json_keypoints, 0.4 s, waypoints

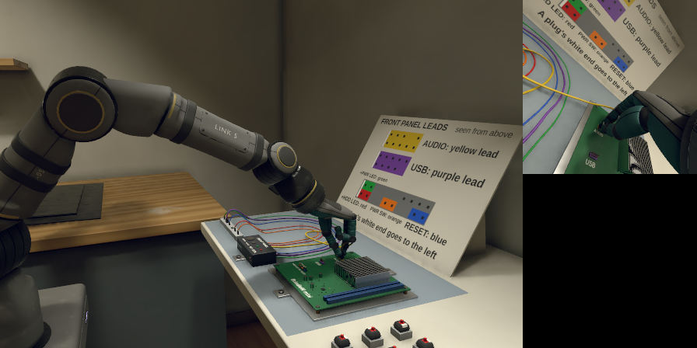R 636 -34 812, 11 -2 -99, 98 -18 11, 0, tips 10 36 104, 14 46 106, 5 38 54. Base. Camera 256 -660 1108, 33 92 -20, 94 -34 -2
{"arm": {"points": [623.2, -31.4, 931.5, 626.4, -31.9, 811.1, 645.9, -35.6, 813.3], "thumb": [10.1, 35.6, 104.1], "index": [13.8, 45.7, 105.7], "middle": [5.1, 37.8, 54.0]}, "base": [0.0, 0.0, 0.000]}

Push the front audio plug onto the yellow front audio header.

{"arm": {"points": [623.1, -31.9, 916.4, 625.5, -32.3, 796.0, 645.0, -36.0, 798.1], "thumb": [17.7, 69.6, 83.2], "index": [21.7, 10.9, 82.3], "middle": [5.1, 37.8, 53.0]}, "base": [0.0, -0.1, 0.001]}
